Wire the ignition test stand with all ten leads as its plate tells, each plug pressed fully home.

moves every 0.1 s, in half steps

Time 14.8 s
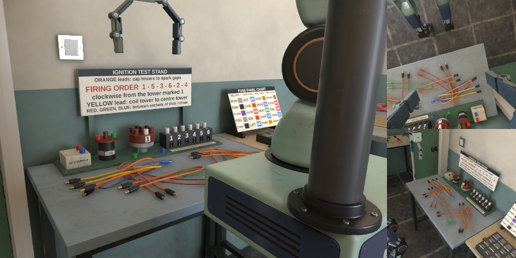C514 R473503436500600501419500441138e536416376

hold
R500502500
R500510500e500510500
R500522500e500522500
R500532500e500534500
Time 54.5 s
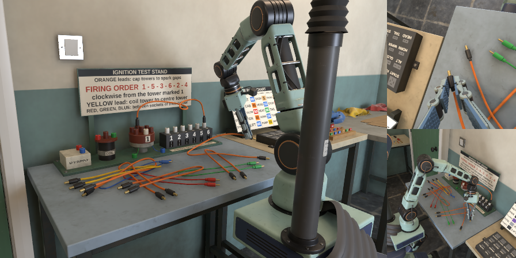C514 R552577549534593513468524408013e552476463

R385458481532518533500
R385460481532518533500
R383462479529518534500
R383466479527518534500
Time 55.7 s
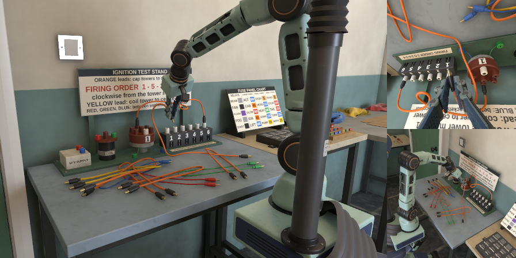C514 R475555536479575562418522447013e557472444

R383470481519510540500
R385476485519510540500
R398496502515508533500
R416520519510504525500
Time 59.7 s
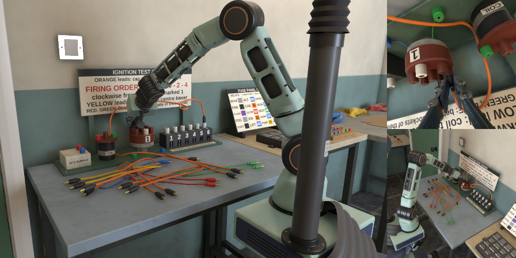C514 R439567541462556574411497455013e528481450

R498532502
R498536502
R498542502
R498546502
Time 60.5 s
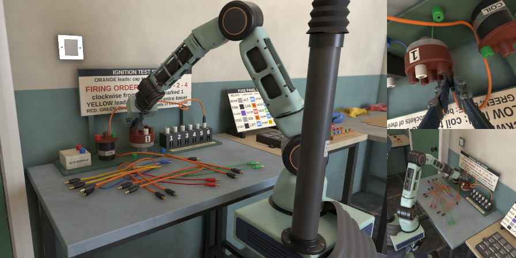C514 R439568541462554575410498456013e528482449

hold
hold
hold
hold
R496502504
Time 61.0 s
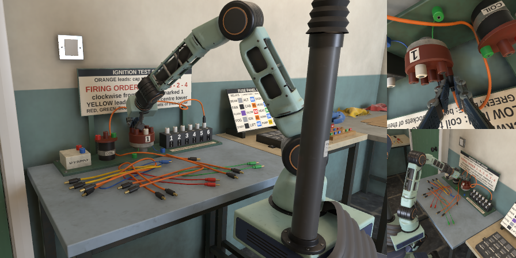C514 R439567541462554575410498456013e528482449

R498498504
hold
hold
R498498504500500502510
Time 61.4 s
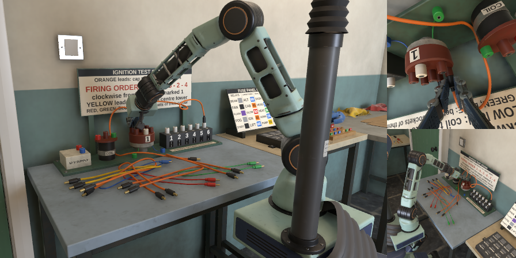C514 R439567541462555574411498455014e528481449

R498498504500500502507
R498498502
hold
R500496496
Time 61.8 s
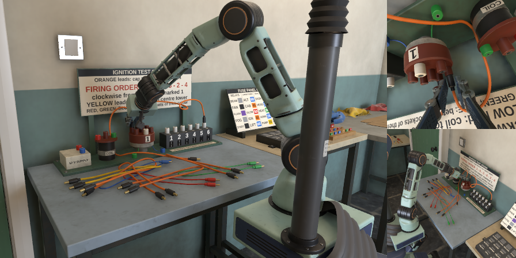C514 R439567542461555574411497455021e528481449

R507486485
R516470469500500498503
R531454458497498490500
R544442455494496479500
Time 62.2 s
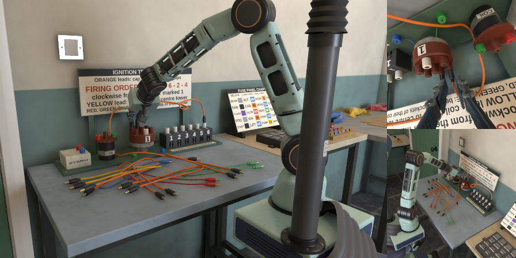C514 R444559535463557573411501454020e536478447

R551436462489494467500
R549438468485490461500
R550438472481486456500
R563428467478482448500
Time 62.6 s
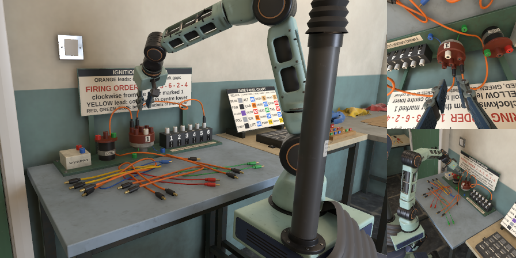C514 R455545528476573564418521446024e548474445

R571422463473478440500
R573438464467474435500
R566470473463472437500
R561512485459468437500
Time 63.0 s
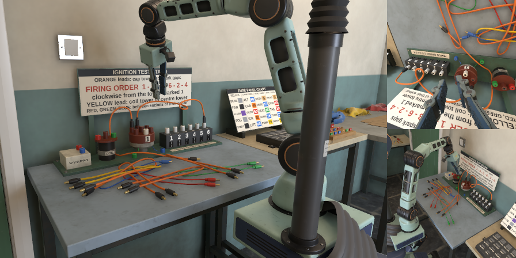C514 R470534522504590543445538425024e546474448

R554552496457468440500
R542590507458472447500
R533612517462474453500
R527622518461476459500
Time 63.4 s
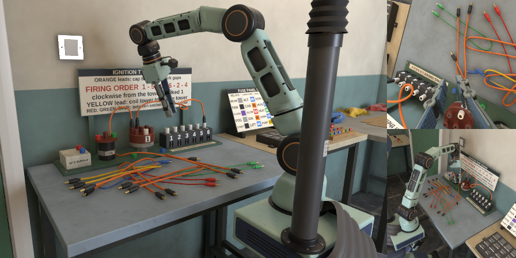C514 R479554524533593518477526406024e532483461

R525620520461478463500
R521606518466480469500
R517590513470482476500
R513566511477488482500
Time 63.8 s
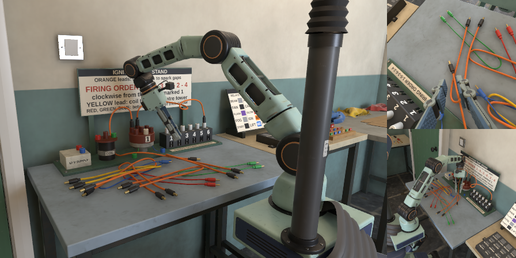C514 R483576527551586501494505400023e518497474

R507544509485494489500
R506522502492496495500
R502506500
hold
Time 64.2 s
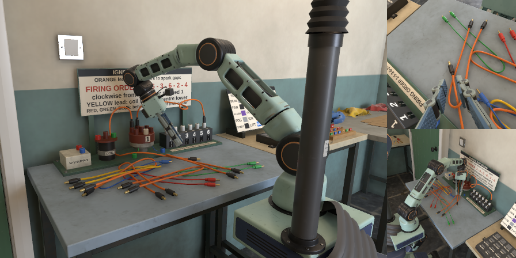C514 R484580528554584498497500400024e516502478

hold
R516508499500500500496
R536516499
R552522498500498500500
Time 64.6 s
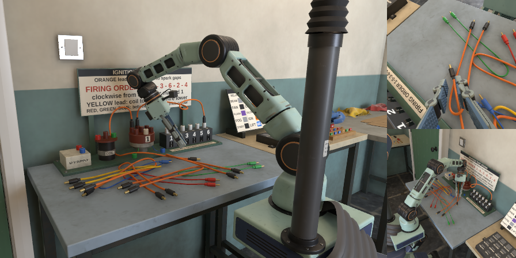C514 R489583527554584498497500400020e518499477

R560526497502496500500
R562528497
R558530499500498500500e534474499
R538532499
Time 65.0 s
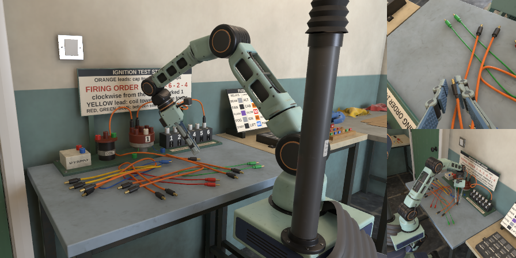C514 R502589527554584500500500400020e525493476

R520534500
R500532498
R492528499
R482516501
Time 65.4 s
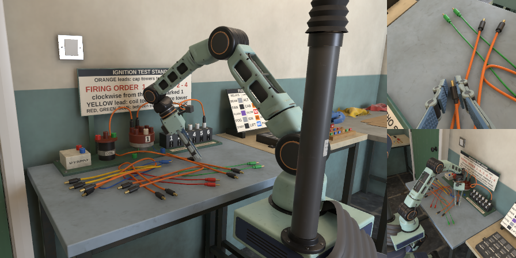C514 R502595527555584500499500400020e524494477

R476504500
R470504500500498502500
R472504498
R480504498
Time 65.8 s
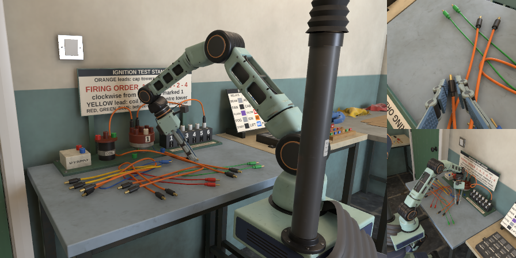C514 R497595527554584500500500400020e521497478

hold
hold
R496504500500500502490
R496504500500500502490
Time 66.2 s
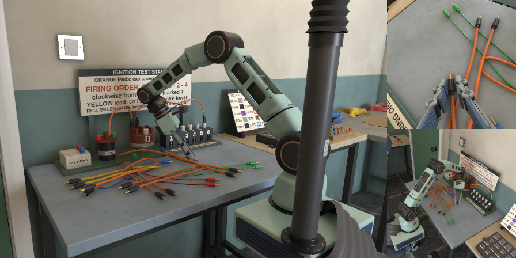C514 R497595527554584500500500400016e521497478

R496504500500500502490
R498502500500500500493
R498502500500500500493
R498502500500500502493
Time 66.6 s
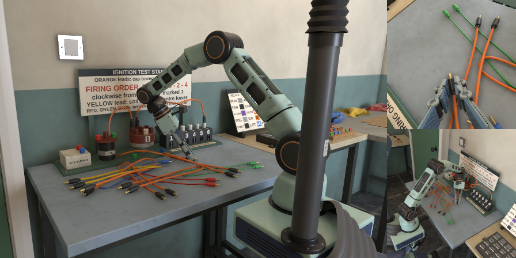C514 R497595527554584500500500400013e521497478

hold
hold
R498502500500500500510
R498502500500500500508
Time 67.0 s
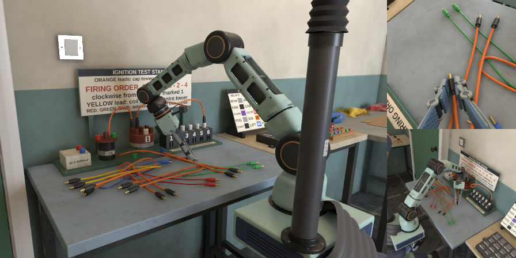C514 R497595527554584500500500400018e521497478

hold
hold
R496504500
R490504499
R486504499500500500490
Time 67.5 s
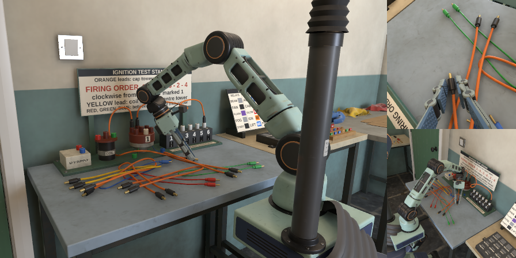C514 R496595527554584500500500400021e521497478

R490504499500500502479
hold
hold
hold
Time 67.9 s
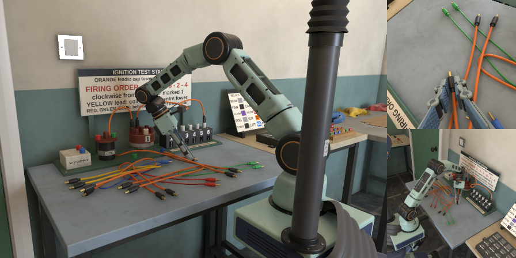C514 R495595527554584500500500400014e520498478

hold
hold
hold
R514494499
R536488499
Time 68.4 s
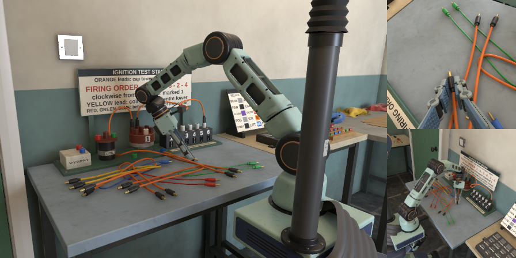C514 R496595526554584500500500400013e521497478

R558488499
R566494497
R570496498
R570492500500502500500
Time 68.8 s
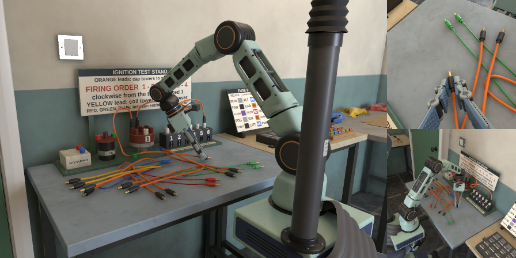C514 R510593526553585501500500400013e529490475

R559476509507504513500
R544456522516508527500
R515432535523512544500
R486422549528516556500
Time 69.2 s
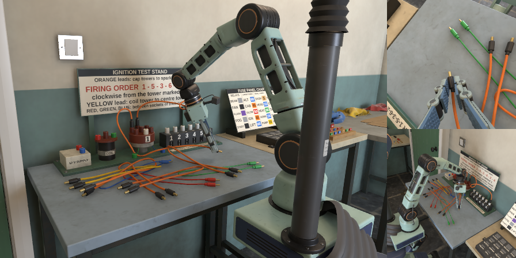C514 R519584530536593507494510401013e545479466

R472422556529518562500
R467430560527518564500
R467440562523518566500
R465446565521518568500
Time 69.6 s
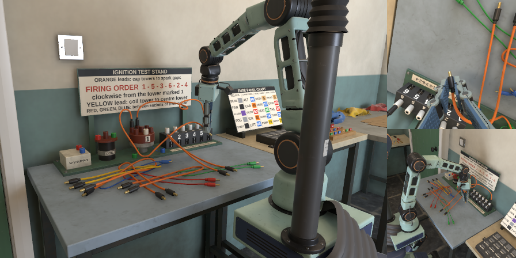C514 R512569543492597524472521406013e559472454

R465452565519516568500
R465456565517514568500
R467460562515514565500
R469464560511512561500
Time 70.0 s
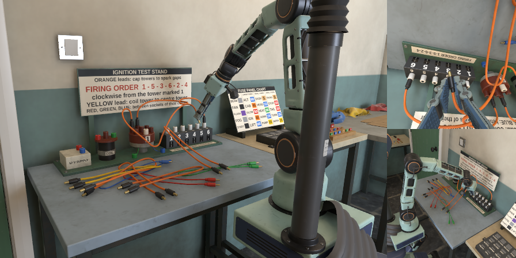C514 R505559557453579539452514413013e564472452

R463476561510510555500e514510545
R453502562508506547500
R449524556505504535500
R451538540503502518500
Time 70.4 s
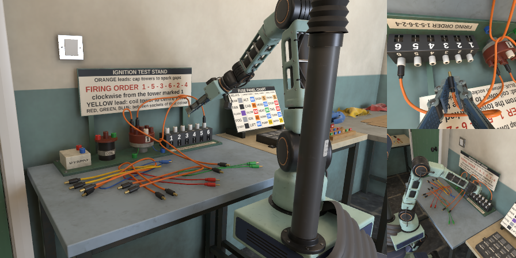C514 R497559570432558546445501417013e566475464

R462540525
R469536516
R479524508500500502500
R490510503
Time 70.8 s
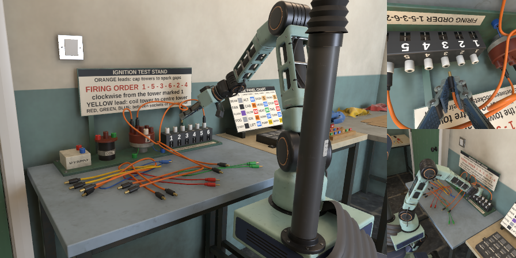C514 R491566574431556546444500417013e565478472

hold
hold
hold
hold
